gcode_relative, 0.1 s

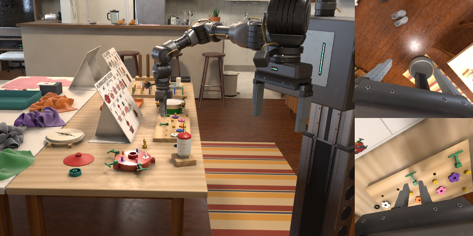R 279 -659 83, -3 3 -100, -71 -71 0, 25. L 543 295 370, 0 0 -100, 0 -100 0, 110. Base. Camera 1104 793 597, -50 -81 -31, -85 52 2

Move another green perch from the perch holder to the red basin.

T1 G91 G1 X-17.0 Y-19.6 Z-0.6 A0.0 B-0.2 C2.8 S25.0
